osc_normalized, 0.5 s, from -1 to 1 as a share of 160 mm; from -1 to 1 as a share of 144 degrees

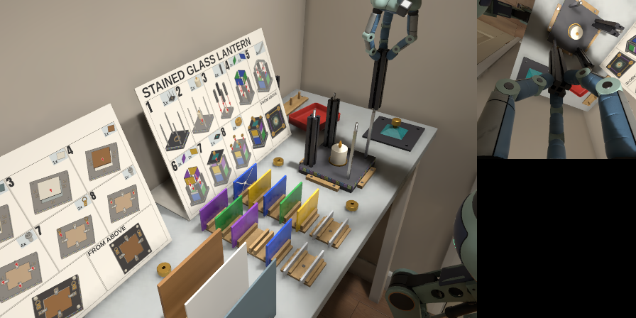R 274 -93 1074, 3 0 -100, 98 -21 3, 17, tips 0 -13 145, 17 9 146, -15 9 147. Base. Camera 158 774 1396, 39 -71 -58, -89 -46 -3

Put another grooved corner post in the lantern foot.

[-0.028, 0.019, -0.307, -0.008, -0.015, 0.000, 0.97, 0.000, 0.000, 0.000, 0.000, 0.000, 0.000, 0.000, 0.000, 0.000, 0.000, 0.000, 0.000]
